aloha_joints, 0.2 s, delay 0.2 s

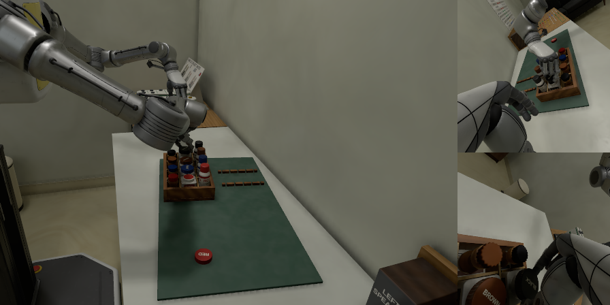R joints 56 31 -75 99 79 -41 -64, 565 70 103, 35 24 -91, -56 83 0, 25, tips 14 22 134, 16 78 135, 7 48 68, -11 46 61. L joints 24 56 -19 111 84 -75 -34, 573 310 211, 0 0 -100, -34 94 0, 60, tips 12 -13 134, 26 -89 136, 7 -89 135, -11 -44 71. Torso joints 818. Base. Camera 310 -1050 636, 33 84 -43, 94 -34 7
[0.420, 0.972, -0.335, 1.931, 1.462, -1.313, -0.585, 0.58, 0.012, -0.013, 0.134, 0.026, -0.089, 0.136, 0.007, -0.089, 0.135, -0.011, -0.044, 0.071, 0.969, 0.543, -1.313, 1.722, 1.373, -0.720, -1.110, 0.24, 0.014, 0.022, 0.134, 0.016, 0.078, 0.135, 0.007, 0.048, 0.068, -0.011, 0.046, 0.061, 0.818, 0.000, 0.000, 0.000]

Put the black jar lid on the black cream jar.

[0.420, 0.972, -0.335, 1.930, 1.462, -1.313, -0.586, 0.58, 0.013, -0.013, 0.134, 0.026, -0.089, 0.135, 0.007, -0.089, 0.135, -0.011, -0.044, 0.072, 0.970, 0.529, -1.315, 1.701, 1.375, -0.717, -1.118, 0.09, 0.013, 0.036, 0.131, 0.018, 0.065, 0.132, 0.007, 0.048, 0.068, -0.011, 0.045, 0.061, 0.818, 0.000, 0.000, 0.000]
